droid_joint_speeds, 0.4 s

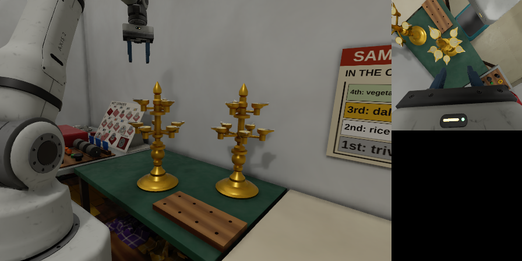R joints -30 21 64 -5 106 155, 504 239 471, -11 -16 -98, -82 58 0, 51. Torso joints 449. Camera -26 -438 369, 78 59 -20, 61 -79 3

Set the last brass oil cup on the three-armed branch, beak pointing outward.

[-0.01, 0.00, 0.00, 0.00, 0.00, 0.01, 0.53, 0.000]
